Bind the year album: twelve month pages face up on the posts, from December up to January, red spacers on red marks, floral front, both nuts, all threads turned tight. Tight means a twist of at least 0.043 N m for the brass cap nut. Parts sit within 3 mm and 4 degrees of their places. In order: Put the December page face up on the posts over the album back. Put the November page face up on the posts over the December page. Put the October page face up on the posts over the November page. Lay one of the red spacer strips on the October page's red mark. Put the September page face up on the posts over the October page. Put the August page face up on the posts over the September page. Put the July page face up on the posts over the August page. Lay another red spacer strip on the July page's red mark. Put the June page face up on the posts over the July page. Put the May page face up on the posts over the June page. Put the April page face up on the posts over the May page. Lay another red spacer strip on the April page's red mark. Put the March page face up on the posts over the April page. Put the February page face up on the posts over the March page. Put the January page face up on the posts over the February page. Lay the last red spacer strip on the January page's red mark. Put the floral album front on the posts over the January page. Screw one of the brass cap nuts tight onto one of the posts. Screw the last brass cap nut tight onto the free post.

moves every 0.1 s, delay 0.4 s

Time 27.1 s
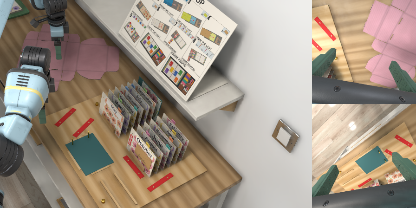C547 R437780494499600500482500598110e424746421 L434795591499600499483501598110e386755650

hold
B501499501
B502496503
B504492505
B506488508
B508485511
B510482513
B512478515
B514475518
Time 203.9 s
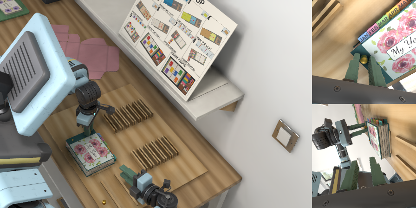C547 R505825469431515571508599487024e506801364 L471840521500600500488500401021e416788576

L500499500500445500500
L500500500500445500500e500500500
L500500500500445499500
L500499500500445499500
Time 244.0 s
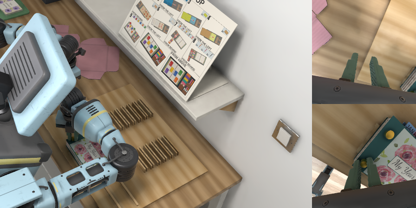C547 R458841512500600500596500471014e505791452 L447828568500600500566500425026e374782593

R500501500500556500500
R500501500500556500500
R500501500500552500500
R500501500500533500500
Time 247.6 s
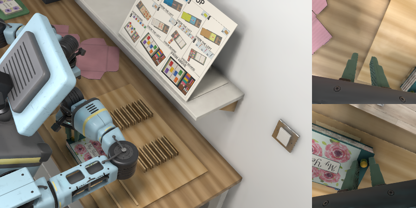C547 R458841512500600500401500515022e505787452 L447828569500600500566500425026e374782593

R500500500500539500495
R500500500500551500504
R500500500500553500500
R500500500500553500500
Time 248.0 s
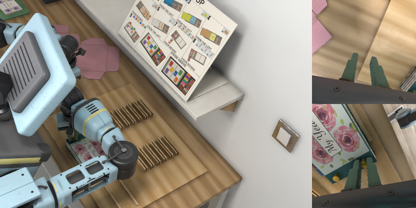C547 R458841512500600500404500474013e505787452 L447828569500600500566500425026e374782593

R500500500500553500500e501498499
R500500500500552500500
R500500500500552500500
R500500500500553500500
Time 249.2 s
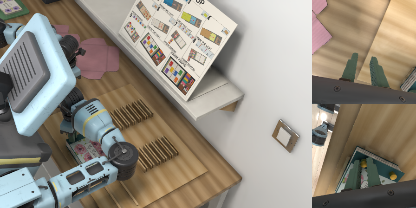C547 R458841512500600500546500589013e505789452 L447828569500600500566500425026e374782593

R500500501500552500500
R500500501500553500500
R500500501500553500500
R500499500501553500500
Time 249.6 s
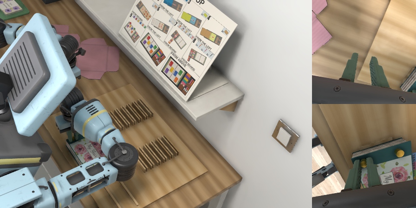C547 R458841512500600500595500531013e505789452 L447828569500600500566500425026e374782593

R500499500501553500500
R500500500500553500500
R500500500500553500500
R500499500500553501500
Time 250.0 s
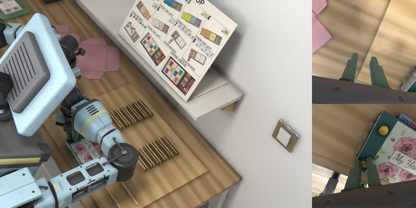C547 R458841512500600500589500455013e505790452 L447828569500600500566500425026e374782593

R500499500500549501500
R500499500500531500500e501498499
R500500500
hold
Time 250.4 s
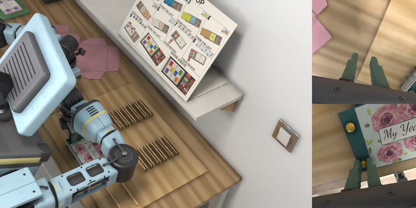C547 R458841512500600500531500405013e505792452 L447828569500600500566500425026e374782593

R500499500500500500500
hold
R500499500500503500500
R500499500500521500500
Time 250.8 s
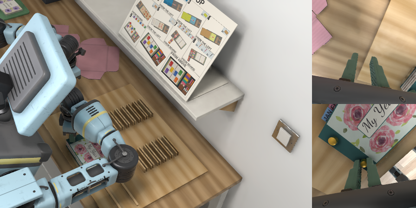C547 R458841512500600500495500400013e505792452 L447828569500600500566500425026e374782593

R500499500500537500500
R500499500500528500500
R500500500500511500500
hold
hold
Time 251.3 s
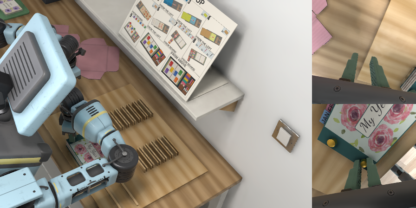C547 R458841512500600500474500403013e505792452 L447828569500600500566500425026e374782593

R500499500500477500510
R500499500500454500508
R500500500500445500500
R500500500500444500500
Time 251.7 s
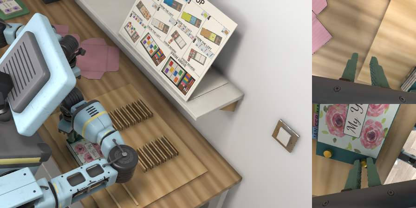C547 R458841512500600500457500410013e505792452 L447828569500600500566500425026e374782593

R500500500500444500500
R500500500500444499500
R500500500500444499500
R500500500500444500500
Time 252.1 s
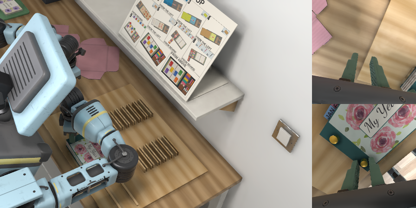C547 R458841512500600500520500402021e505792452 L447828569500600500566500425026e374782593

R500500500500444500500
R500500500500444500500
R500500500500444500500
R500500500500444500500
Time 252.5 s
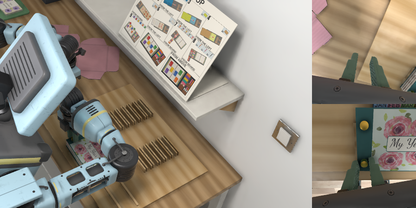C547 R458840512500600500586500449021e505791452 L447828569500600500566500425026e374782593

R500500500500445500500e501495499
R500499500500445500500
R500499500500444499500
R500500500500444499500
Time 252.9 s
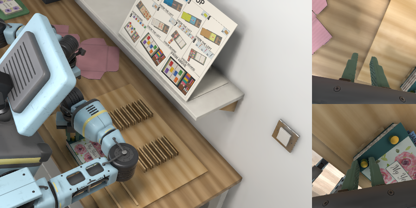C547 R458841512500600500596500529021e505790452 L447828569500600500566500425026e374782593

R500500500500444500500
R500500500500444500500
R500500500500444500500
R500500500500444500500
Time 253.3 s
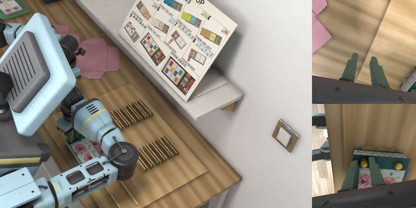C547 R458840512500600500543500590021e505788452 L447828569500600500566500425026e374782593

R500500500500444500500
R500500500500445499500
R500500500500445499500
R500500500500444500500
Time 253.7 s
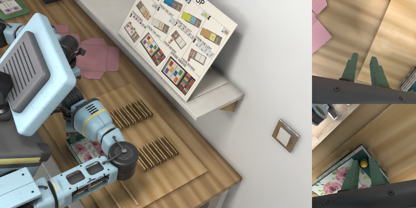C547 R458840512500600500463500593021e505788452 L447828569500600500566500425026e374782593

R500500500499444500500
R500500500500448499488
R500500500500463499500
R500500500500483500500
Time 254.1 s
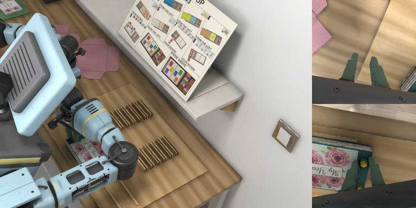C547 R458840512500600500406500535021e505788452 L447828569500600500566500425026e374782593

R500500500500513500500
R500500500500539500495e501497499
R500500500500551501504
R500500500500552501500
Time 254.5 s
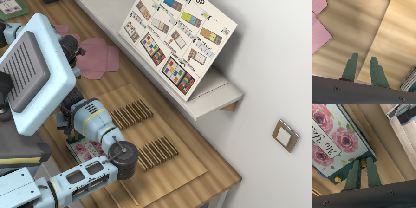C547 R458840512500600500404500473013e505787452 L447828569500600500566500425026e374782593

R500500500500552501500
R500500500500553500500
R500500500500553500500
R500499500500553500500
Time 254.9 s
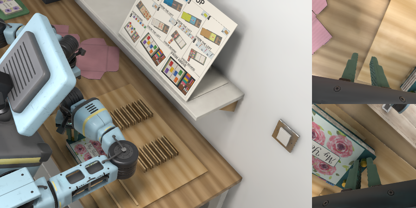C547 R458840512500600500404500528013e505787452 L447828569500600500566500425026e374782593

R500499500500552501500
R500499500500552501500
R500499500500553500500
R500500500500553500500e501498499
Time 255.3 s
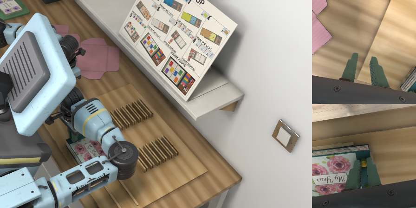C547 R458840512500600500451500587013e505788452 L447828569500600500566500425026e374782593

R500500500500553500500
R500499500500553500500
R500499500500552500500
R500499500500552500500
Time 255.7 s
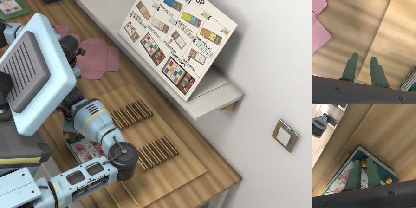C547 R458840512500600500517500598013e505789452 L447828569500600500566500425026e374782593

R500499500500553500500
R500499500500553500500
R500499501500553500500
R500500501500552500500
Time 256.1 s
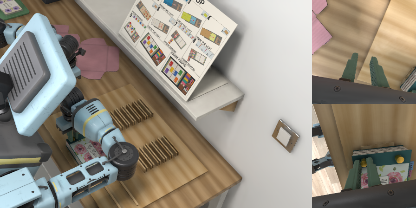C547 R458840512500600500587500549013e505789452 L447828569500600500566500425026e374782593

R500500500501553500500
R500499500501553500500
R500499500500553500500
R500499500499553500500e499499502
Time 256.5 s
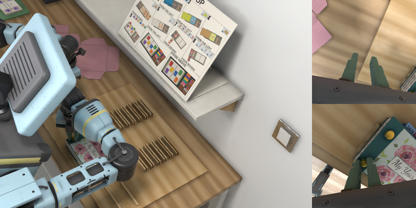C547 R458840512500600499596500473013e505790452 L447828569500600500566500425026e374782593

R500500500500553500500
R500500500500550500500
R499500500500532501500
hold
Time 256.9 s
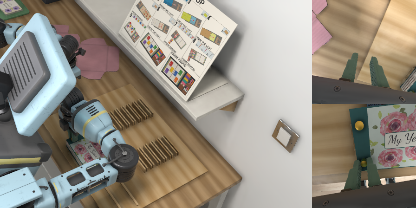C547 R458840512500600500550500413014e505791452 L447828569500600500566500425026e374782593

R500500500
R500500500500500500500
R500500500500504500500
R500500500500521500500
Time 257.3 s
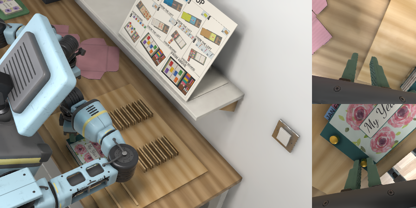C547 R458840512500600500495500400013e505791452 L447828569500600500566500425026e374782593

R500500500500537500500
R500500500500529500500
hold
hold
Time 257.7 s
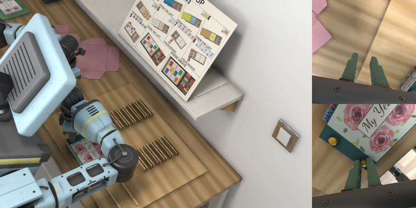C547 R458840512500600500489500401013e505792452 L447828569500600500566500425026e374782593

hold
R500500500500508500500
R500500500500515500513
R500500500500511500500
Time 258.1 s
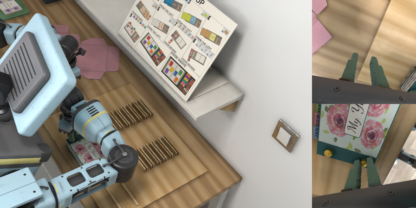C547 R458840512500600500458500409013e505792452 L447828569500600500566500425026e374782593

R500500500500504500500
hold
R500498500
R500488500
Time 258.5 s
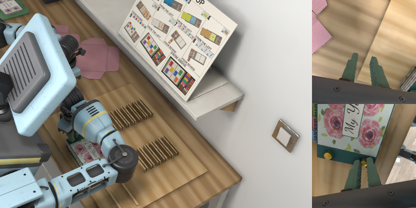C547 R458840512500600500447500415022e505792452 L447828569500600500566500425026e374782593

R503479498
R517480488500498500500
R533487478500497500500
R543492473500496500500
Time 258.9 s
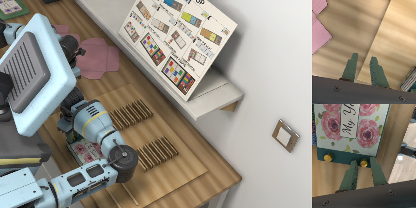C547 R458840512500600500445500416026e505791453 L447828569500600500566500425026e374782593

R545495471500495500500
R545496471500495500500e519495454
R544497471500496500500
R544496471500496500500
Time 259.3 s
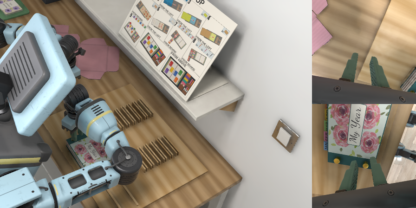C547 R467832506500600500448500415026e511789441 L447828569500600500566500425026e374782593

R545497471499496500500
R545497472499496500500
R542497473500496500500
R534497478500497500500
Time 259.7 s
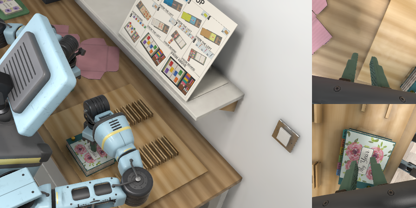C547 R486830493500600501454501411026e518787421 L447828569500600500566500425026e374782593

R524498484500498500500
R512499492
hold
hold
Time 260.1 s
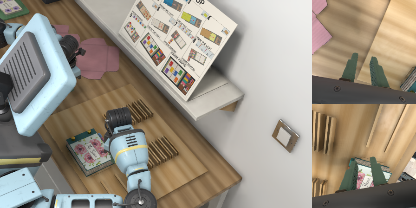C547 R504829480499600501459500409026e519788405 L447828569500600500566500425026e374782593

hold
hold
hold
hold
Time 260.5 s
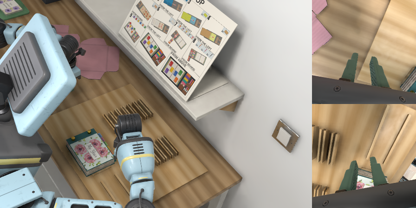C547 R508829477499600501461500408026e519788402 L447828569500600500566500425026e374782593

hold
hold
hold
hold
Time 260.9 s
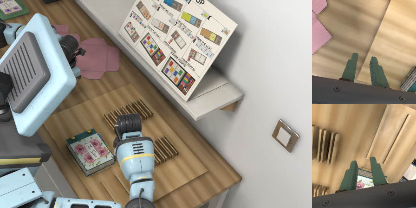C547 R508829477499600501460500408026e519788403 L447828569500600500566500425026e374782593

hold
hold
hold
hold
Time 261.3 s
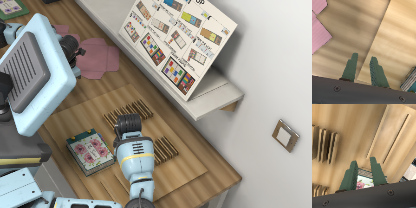C547 R508829477499600501460500408026e519788403 L447828569500600500566500425026e374782593

done
